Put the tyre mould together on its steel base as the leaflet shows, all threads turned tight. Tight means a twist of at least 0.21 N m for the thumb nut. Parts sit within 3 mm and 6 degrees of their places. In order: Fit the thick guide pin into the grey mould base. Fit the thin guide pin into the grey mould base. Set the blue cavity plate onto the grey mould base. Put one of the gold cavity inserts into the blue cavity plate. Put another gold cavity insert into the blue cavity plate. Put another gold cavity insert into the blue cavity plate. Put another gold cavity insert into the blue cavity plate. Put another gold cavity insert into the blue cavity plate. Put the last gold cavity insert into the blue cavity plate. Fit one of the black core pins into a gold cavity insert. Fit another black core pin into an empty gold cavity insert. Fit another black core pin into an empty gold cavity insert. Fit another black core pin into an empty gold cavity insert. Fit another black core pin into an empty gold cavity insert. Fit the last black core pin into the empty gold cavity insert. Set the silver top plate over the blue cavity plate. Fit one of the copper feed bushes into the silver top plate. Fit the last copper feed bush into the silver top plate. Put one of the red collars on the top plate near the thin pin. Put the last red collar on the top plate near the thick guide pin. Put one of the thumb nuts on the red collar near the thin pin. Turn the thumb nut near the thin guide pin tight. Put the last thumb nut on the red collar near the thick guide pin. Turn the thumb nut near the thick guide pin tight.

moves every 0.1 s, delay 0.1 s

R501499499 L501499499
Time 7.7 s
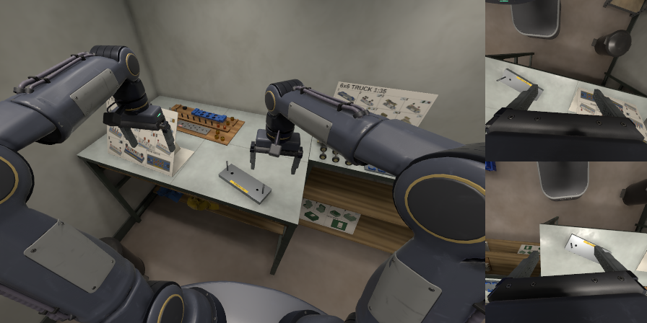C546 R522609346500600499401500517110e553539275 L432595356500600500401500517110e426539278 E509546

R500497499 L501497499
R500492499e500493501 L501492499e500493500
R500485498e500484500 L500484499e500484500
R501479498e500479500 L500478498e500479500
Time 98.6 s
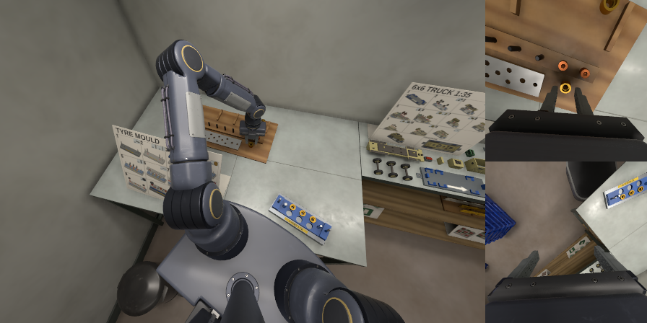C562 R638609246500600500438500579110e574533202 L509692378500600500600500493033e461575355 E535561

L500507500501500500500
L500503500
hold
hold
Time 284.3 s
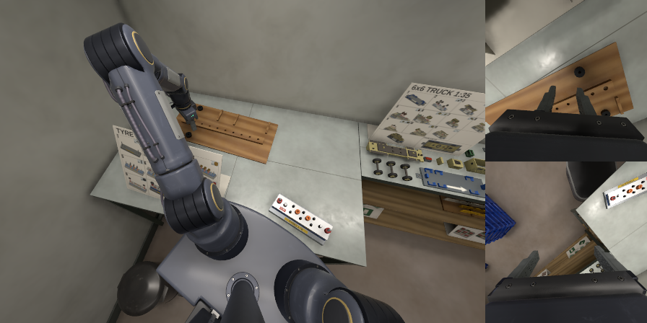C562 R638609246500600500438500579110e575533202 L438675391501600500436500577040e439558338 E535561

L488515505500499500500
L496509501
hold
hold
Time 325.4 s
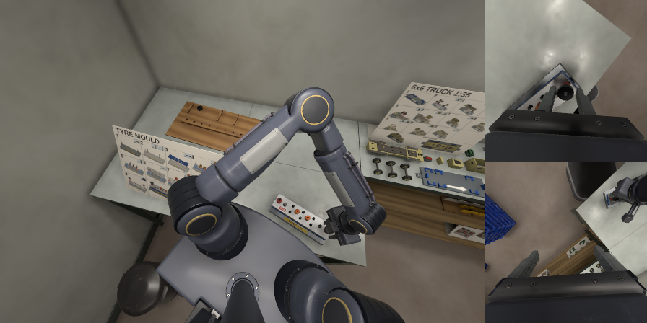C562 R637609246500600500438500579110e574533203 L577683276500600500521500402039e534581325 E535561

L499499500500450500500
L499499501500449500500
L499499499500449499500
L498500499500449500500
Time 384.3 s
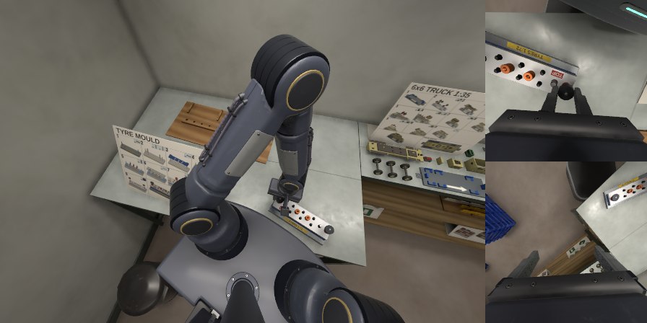C562 R638609247500600500438500579110e574533203 L535683305500600500408500540031e515549312 E535561

L499500500500552500500
L499500500500551500500
L499500500500550500500
L499500500500552500500
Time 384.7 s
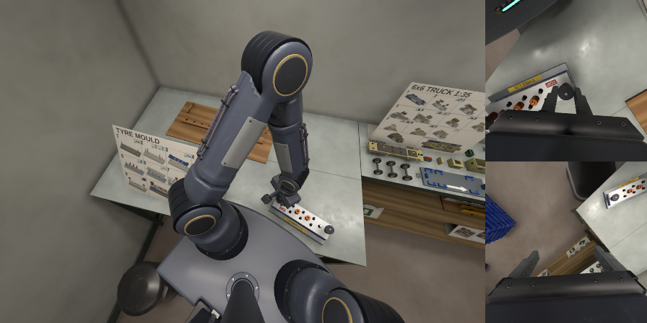C562 R638609246500600500438500579110e574533203 L535683305500600500463500593031e511551321 E535561

L499500500500552500500
L499500500500551500500
L499500500500551500500
L499500500500551500500
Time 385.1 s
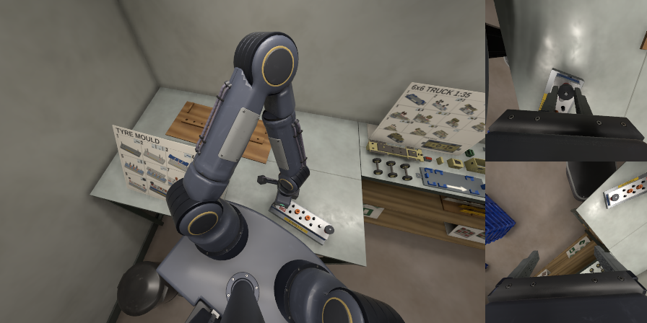C562 R638609246500600500438500579110e574533203 L535683305500600500539500592031e508554328 E535561

L499500500500552500500
L499500500500552500500
L499500500500551500500e494510515
L499500500500552500500
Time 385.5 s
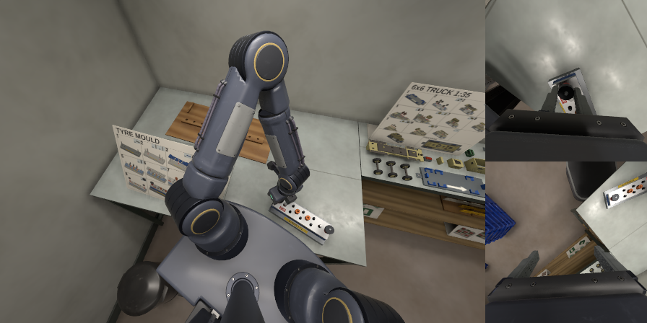C562 R638609247500600500438500579110e574533203 L535683305500600500593500538031e505558334 E535561

L499500500500545500500
L499500500500532500500
L499500500500522500500
L499500500500518500500
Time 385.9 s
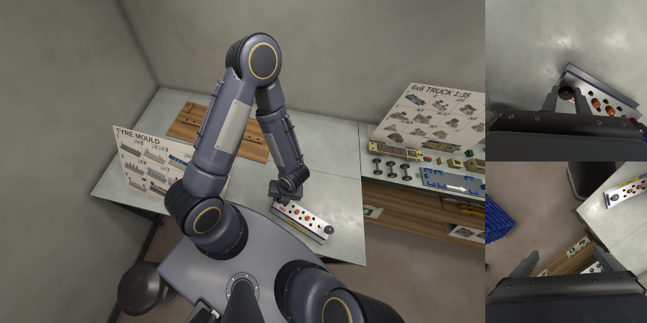C562 R638609246500600500438500579110e574533203 L535683305500600500598500480031e503561339 E535561

L499500500500518500500
L499500500500518500500
L499500500500516500500
L499500500500512500500
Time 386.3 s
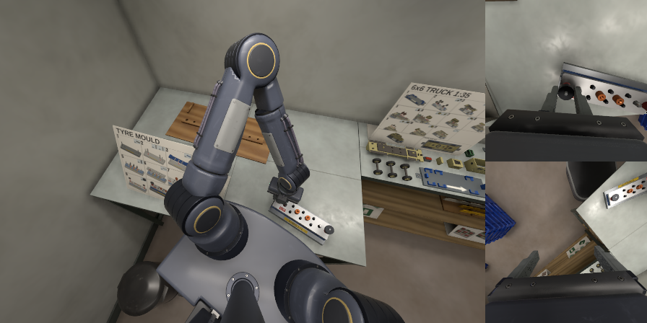C562 R638609246500600500438500579110e574533203 L535683305500600500589500455031e502562340 E535561

L499500499500508500500
L499500499500497500500
hold
hold
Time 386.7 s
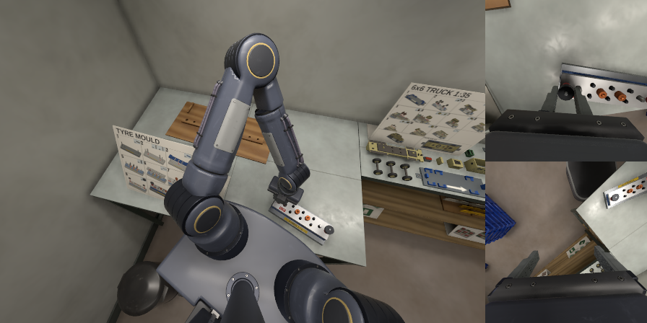C562 R638609246500600500438500579110e574533203 L535683305500600500587500451031e502562340 E535561

hold
hold
L499500500500502500500
L499500500500505500500
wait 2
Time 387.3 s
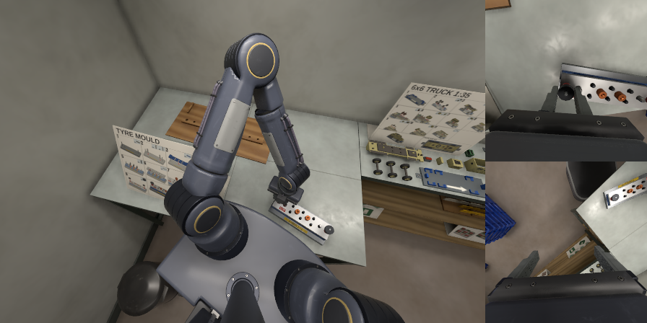C562 R638609246500600500438500579110e574533203 L535683305500600499586500449031e502562340 E535561

L499500499500505500500
L499500499500508500500
hold
hold
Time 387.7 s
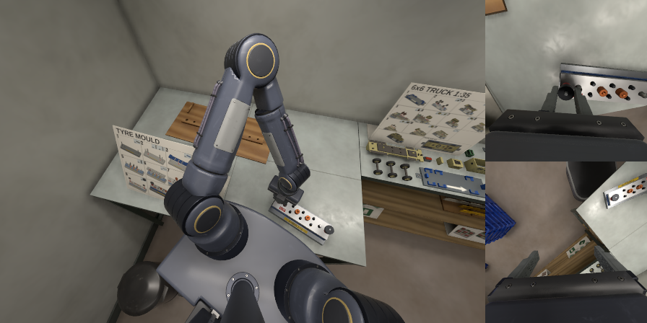C562 R638609246500600500438500579110e574533203 L535683305500600500583500444031e502563340 E535561

L499499500500501499510
L499499500500501499507
hold
hold
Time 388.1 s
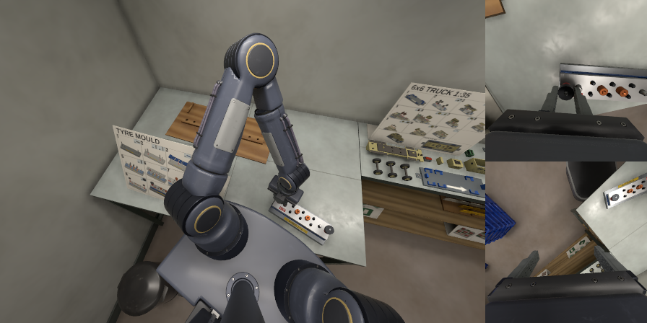C562 R638609246500600500438500579110e574533203 L535683305500600499582499443031e502563340 E535561

L499499499500500500500
L499494499
L499486500
L498472500
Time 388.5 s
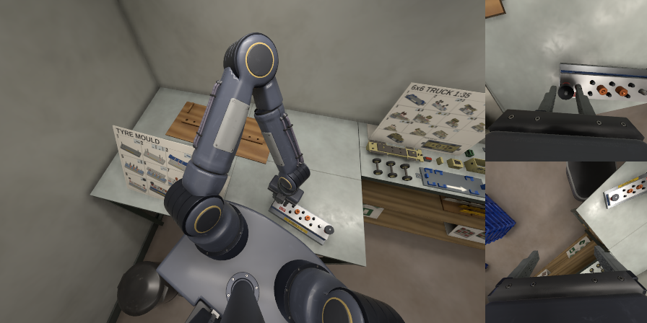C562 R638609246500600500438500579110e574533203 L535682305500600499582499442038e501562340 E535561

L498461499
L499455499
L499452500
L499453500500500500500
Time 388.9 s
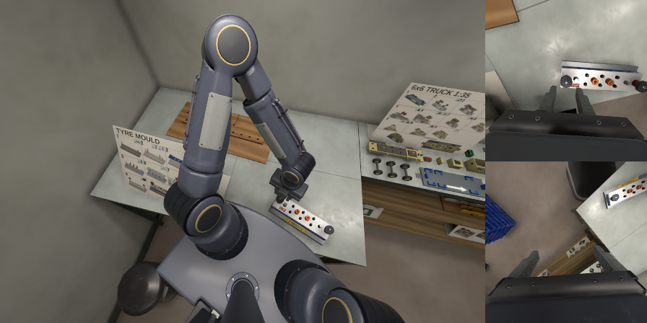C562 R638609246500600500438500579110e574533203 L535667305501600500582499442038e489553337 E535561

L499456500
L499469499
L499480499
L499492500
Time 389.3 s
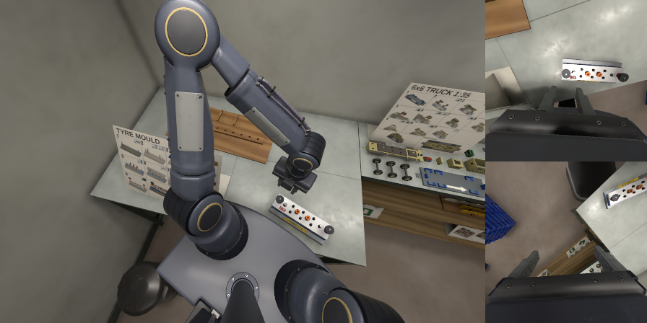C562 R638609246500600500438500579110e575533203 L535649305501600500582499442038e476545331 E535561

hold
hold
L499499499
hold
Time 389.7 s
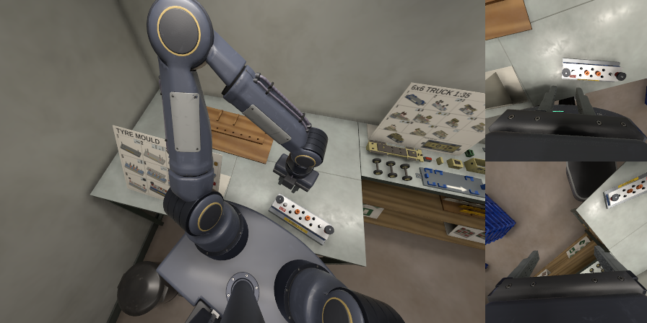C562 R638609246500600500438500579110e574533203 L535647305500600500582500442038e475544330 E535561

L499503499500500500506
L499509500
L499519500
L499531500
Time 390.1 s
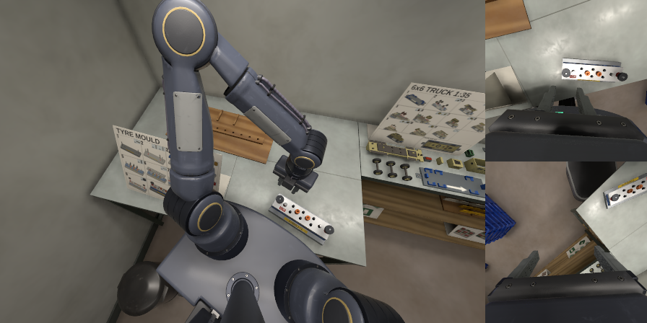C562 R638609246500600500438500579110e574533203 L535649305500600500582500442044e476545331 E535561

L499540499e529518516
L499544499e533522515
L499544499e534522512
L499539499e531520508
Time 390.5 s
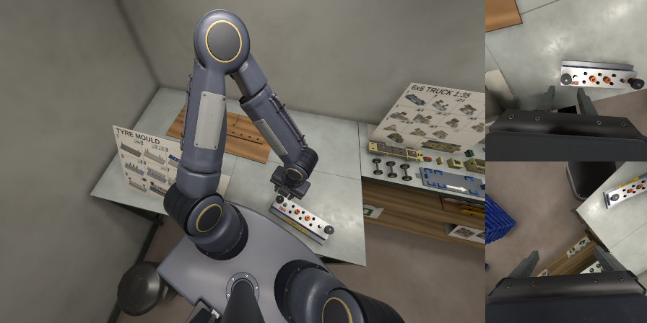C562 R638609246500600500438500579110e574533203 L535667305500600499582500442044e488552337 E535561

L499531499e526517506
L499525499e521515504
L499517500e514511502
L499511500e509508501
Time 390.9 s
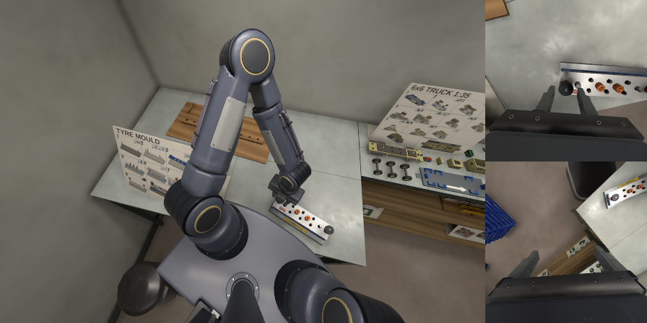C562 R638609246500600500438500579110e574533203 L535681305500600499582500442044e500560340 E535561

L499505500e504504501
L499502500e502502500
Le501501500
hold
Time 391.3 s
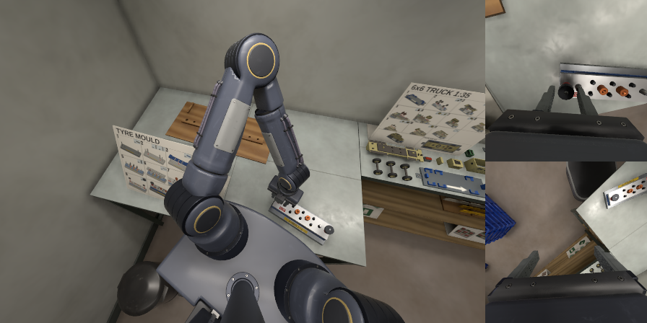C562 R638609246500600500438500579110e574533203 L535683305500600500582500442044e502562340 E535561

hold
L498499500501500500460
L498499500501500500460
L499500500500500500460
hold
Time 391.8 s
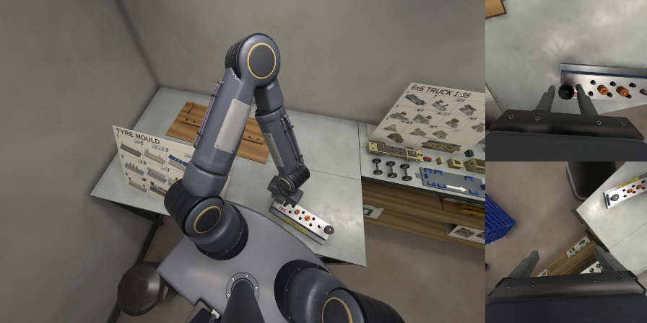C562 R638609246500600500438500579110e574533203 L535683305500600500582500442044e503562340 E535561

L499500499500500500468
hold
L499499500500501500500
L499499500500504500500
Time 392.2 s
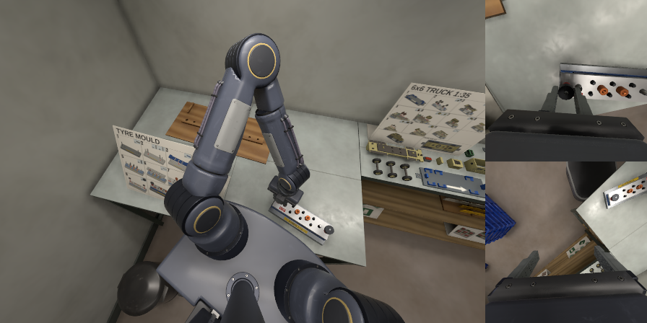C562 R638609246500600500438500579110e574533203 L535683305500600500582500442031e503562340 E535561

L499499500500506500500
L499500499500506500500
L499500499500505500500
hold
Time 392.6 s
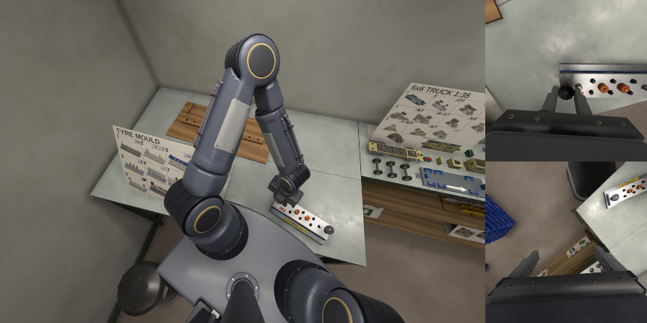C562 R638609246500600500438500579110e574533203 L535683305500600500577500436031e502563340 E535561

hold
L499500500500505499500
L499500500500508500500
L499499500500507500500
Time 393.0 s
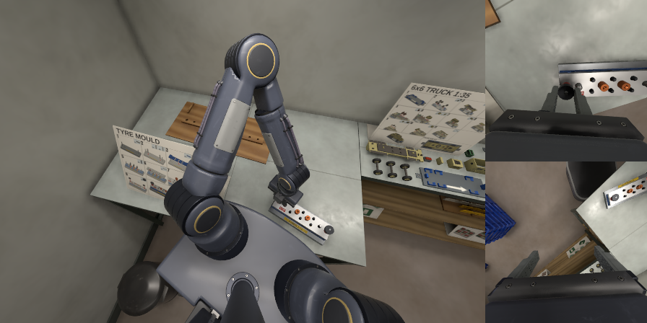C562 R638609246500600500438500579110e574533203 L535683305501600500574500432030e502563340 E535561

hold
hold
L499499499500505500500
L499499499500509500500
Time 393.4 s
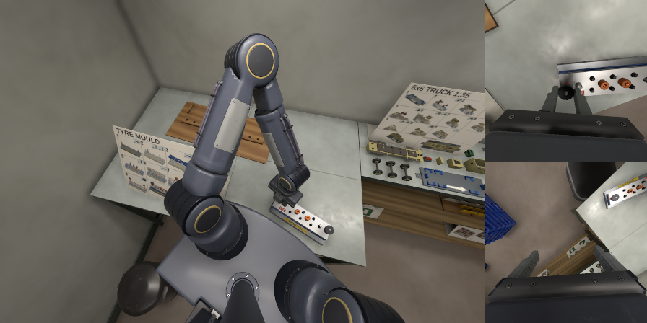C562 R638609246500600500438500579110e574533203 L535683305500600500571500429030e502563341 E535561

L499499499500507500500
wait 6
L499499498500501500514
hold
hold
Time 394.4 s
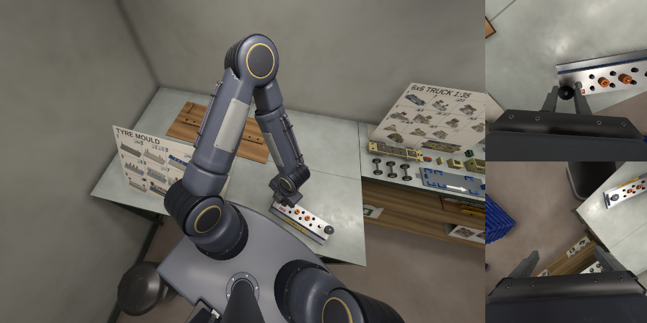C562 R638609246500600500438500579110e574533202 L535683305500600500566500425030e502563341 E535561

hold
L499499499
hold
L499496500
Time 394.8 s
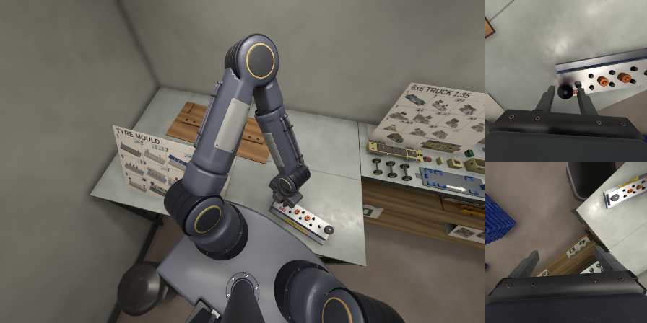C562 R638609246500600500438500579110e574533203 L535683305500600500565500424044e502563341 E535561

L499490500
L499480500
L498467500
L498458499
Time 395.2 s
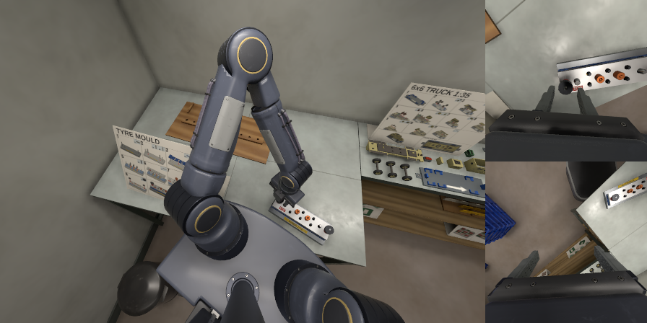C562 R638609246500600500438500579110e574533203 L535676305500600500565500424044e499560340 E535561

L499453499
L499451500
L499455500
L499464500
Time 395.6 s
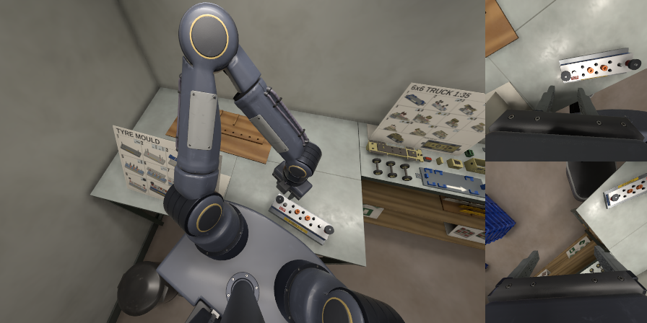C562 R638609246500600500438500579110e574533203 L535656305500600500565500424044e483549335 E535561

L499474500
L499486500
hold
hold
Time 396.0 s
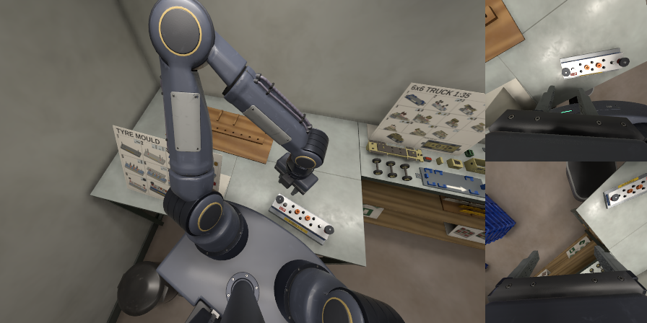C562 R638609246500600500438500579110e575533203 L535647305500600500565500424044e475544330 E535561

hold
hold
hold
hold
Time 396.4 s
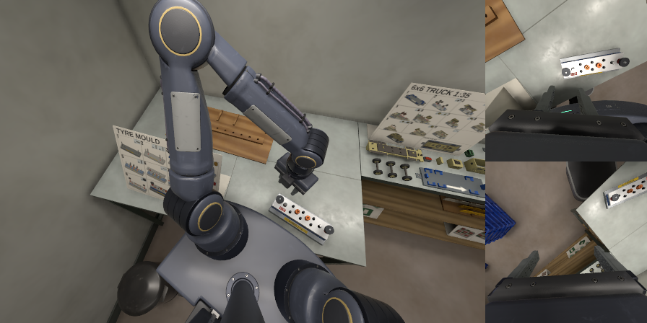C562 R638609246500600500438500579110e574533203 L535647305500600500565500424044e475544330 E535561

L499500500
hold
hold
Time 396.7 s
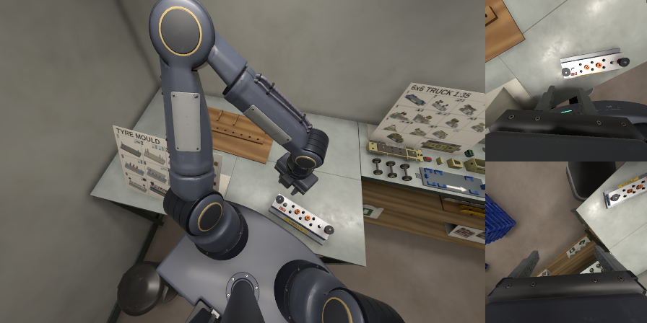C562 R638609246500600500438500579110e574533203 L535647305500600500565500424044e475544331 E535561

hold
hold
hold
hold
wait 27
done
